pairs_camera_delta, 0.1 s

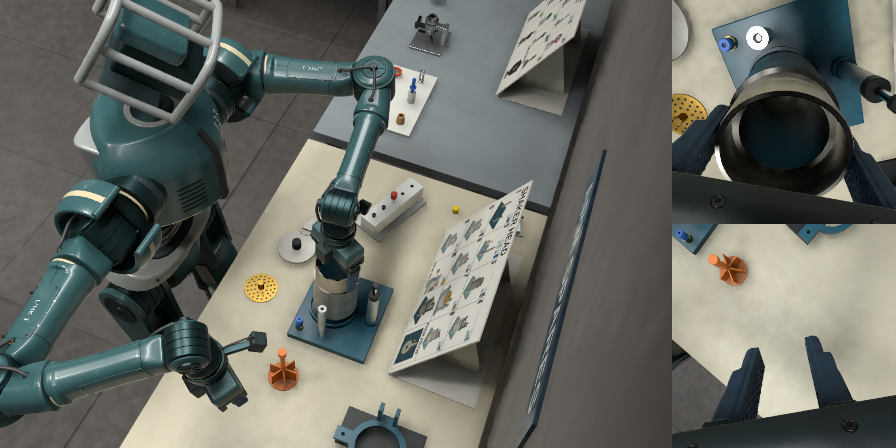R -169 271 1205, 19 48 86, 54 68 -50, 36. L 1 97 1526, -3 61 79, 63 63 -46, 88. Base. Camera 2294, 3 -61 -79

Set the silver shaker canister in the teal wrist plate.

R: position x=+0 y=+0 z=+0 | L: position x=-1 y=-1 z=-1 grip=-10 | base forward=+0 left=+0 turn_left=+0.0
